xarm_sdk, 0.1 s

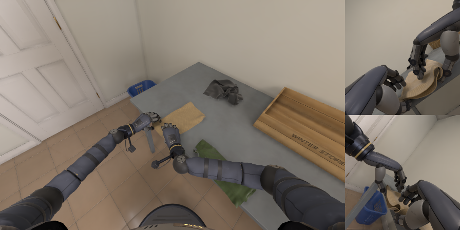R 512 38 13, 61 19 -77, 73 23 64, 27, tips 15 27 124, 21 68 125, 4 69 125, -13 67 121, -28 69 110. L 573 88 15, 44 -57 -69, -42 55 -72, 32, tips 15 -24 124, 21 -70 125, 4 -71 125, -13 -70 121, -28 -72 109. Base. Head 0 50. Camera 127 0 624, 64 0 -77, 0 -100 0
right.set_servo_cartesian([511.8, 38.5, 13.1, 140.1, -0.1, 107.2])
right.set_gripper_position(237)
right.move_thumb(15.4, 27.0, 124.2)
right.move_index(20.8, 68.1, 125.2)
right.move_middle(4.0, 69.3, 125.4)
right.move_ring(-12.7, 66.6, 121.4)
right.move_little(-27.7, 68.7, 109.7)
left.set_servo_cartesian([573.0, 87.6, 14.8, -133.9, 0.2, -142.9])
left.set_gripper_position(280)
left.move_thumb(14.8, -23.5, 124.0)
left.move_index(20.9, -69.6, 125.2)
left.move_middle(3.7, -70.7, 125.1)
left.move_ring(-12.6, -69.7, 121.4)
left.move_little(-27.9, -71.9, 109.3)
base.move(0.0, 0.0, 0.0)
head.move(0.1, 50.0)

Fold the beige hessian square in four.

right.set_servo_cartesian([508.9, 37.5, 13.0, 140.1, -0.1, 107.2])
right.set_gripper_position(178)
right.move_thumb(15.4, 30.0, 124.2)
right.move_index(20.8, 64.1, 125.2)
right.move_middle(4.0, 64.3, 125.4)
right.move_ring(-12.7, 61.6, 121.4)
right.move_little(-27.7, 63.6, 109.7)
left.set_servo_cartesian([572.1, 89.6, 14.6, -133.9, 0.2, -142.9])
left.set_gripper_position(197)
left.move_thumb(14.8, -30.5, 124.0)
left.move_index(20.9, -65.6, 125.2)
left.move_middle(3.7, -66.3, 125.1)
left.move_ring(-12.6, -64.7, 121.4)
left.move_little(-27.9, -66.9, 109.3)
